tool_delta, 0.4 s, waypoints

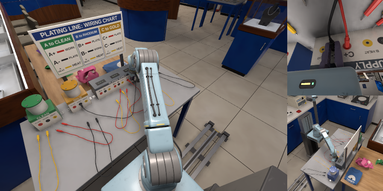R -95 654 811, -17 97 20, -76 0 -65, 11. Base. Camera 714, 0 72 69, 100 0 0

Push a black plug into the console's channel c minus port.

R498500500500499500489 B500500500
